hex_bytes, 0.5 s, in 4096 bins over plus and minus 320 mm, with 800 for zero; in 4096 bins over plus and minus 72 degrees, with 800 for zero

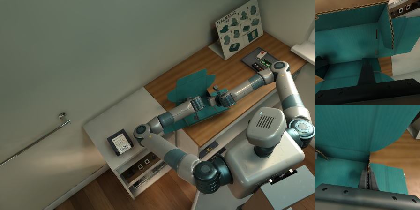R 229 1436 972, -26 76 59, 91 0 40, 2. L 58 1400 908, -23 82 53, -92 0 -40, 0. Base. Camera 1455, -7 84 55, 100 9 0

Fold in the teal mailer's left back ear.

800800800800800800FEF84695D5E89C0808A7DFFF800800800
